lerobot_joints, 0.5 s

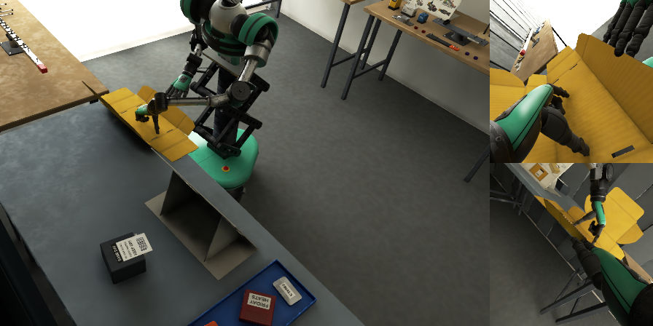R joints -12 13 -43 133 -26 -63 26, 338 17 790, 23 9 -97, 92 31 25, 28, tips 56 104 74, 27 143 97, 4 150 106, -17 142 101, -40 123 85. L joints 62 25 -53 66 86 -75 -64, 567 74 812, 1 -1 -100, 0 100 -1, 74, tips 15 15 122, 15 -105 124, 6 -44 74, -10 -40 66, -21 -39 60. Torso joints 231. Base. Camera 1421 1293 2059, -57 -43 -70, -69 71 12
{"right_j1.pos": -11.8, "right_j2.pos": 12.8, "right_j3.pos": -43.4, "right_j4.pos": 132.9, "right_j5.pos": -25.8, "right_j6.pos": -62.7, "right_j7.pos": 26.2, "right_grip.pos": 29, "right_thumb_x.pos": 56.0, "right_thumb_y.pos": 103.8, "right_thumb_z.pos": 74.3, "right_index_x.pos": 26.8, "right_index_y.pos": 143.4, "right_index_z.pos": 97.0, "right_middle_x.pos": 4.1, "right_middle_y.pos": 150.3, "right_middle_z.pos": 105.7, "right_ring_x.pos": -17.5, "right_ring_y.pos": 141.9, "right_ring_z.pos": 101.0, "right_little_x.pos": -40.2, "right_little_y.pos": 123.1, "right_little_z.pos": 85.1, "left_j1.pos": 62.5, "left_j2.pos": 24.9, "left_j3.pos": -52.7, "left_j4.pos": 66.4, "left_j5.pos": 85.8, "left_j6.pos": -74.8, "left_j7.pos": -64.0, "left_grip.pos": 77, "left_thumb_x.pos": 15.0, "left_thumb_y.pos": 14.5, "left_thumb_z.pos": 122.2, "left_index_x.pos": 15.0, "left_index_y.pos": -105.0, "left_index_z.pos": 123.6, "left_middle_x.pos": 6.0, "left_middle_y.pos": -43.8, "left_middle_z.pos": 74.4, "left_ring_x.pos": -10.0, "left_ring_y.pos": -40.4, "left_ring_z.pos": 66.0, "left_little_x.pos": -21.5, "left_little_y.pos": -39.4, "left_little_z.pos": 60.2, "t1.pos": 230.7, "forward.pos": 0.0, "left.pos": 0.0, "turn_left.pos": 0.0}

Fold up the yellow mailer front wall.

{"right_j1.pos": 15.2, "right_j2.pos": 4.2, "right_j3.pos": -40.2, "right_j4.pos": 127.0, "right_j5.pos": -4.0, "right_j6.pos": -99.2, "right_j7.pos": 21.4, "right_grip.pos": 32, "right_thumb_x.pos": 56.0, "right_thumb_y.pos": 103.9, "right_thumb_z.pos": 74.2, "right_index_x.pos": 26.7, "right_index_y.pos": 143.2, "right_index_z.pos": 96.5, "right_middle_x.pos": 4.4, "right_middle_y.pos": 155.3, "right_middle_z.pos": 98.9, "right_ring_x.pos": -18.3, "right_ring_y.pos": 146.9, "right_ring_z.pos": 95.2, "right_little_x.pos": -40.0, "right_little_y.pos": 122.7, "right_little_z.pos": 85.8, "left_j1.pos": 62.0, "left_j2.pos": 24.1, "left_j3.pos": -53.2, "left_j4.pos": 64.3, "left_j5.pos": 85.6, "left_j6.pos": -74.4, "left_j7.pos": -65.3, "left_grip.pos": 62, "left_thumb_x.pos": 14.9, "left_thumb_y.pos": 9.1, "left_thumb_z.pos": 124.1, "left_index_x.pos": 15.7, "left_index_y.pos": -104.1, "left_index_z.pos": 123.5, "left_middle_x.pos": 6.1, "left_middle_y.pos": -43.9, "left_middle_z.pos": 75.1, "left_ring_x.pos": -10.1, "left_ring_y.pos": -40.5, "left_ring_z.pos": 66.0, "left_little_x.pos": -21.6, "left_little_y.pos": -39.9, "left_little_z.pos": 60.7, "t1.pos": 229.7, "forward.pos": 0.0, "left.pos": -0.1, "turn_left.pos": 0.0}
